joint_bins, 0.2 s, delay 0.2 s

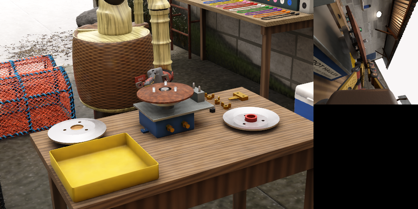R joints 3 24 83 70 49 -99 -77, 556 -237 132, 60 -78 18, -31 -1 95, 6. Torso joints 264. Base. Camera 1846 -1271 727, -71 59 -37, 65 76 -4

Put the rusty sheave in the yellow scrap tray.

131 119 126 136 124 131 125 0 128 128 128 128
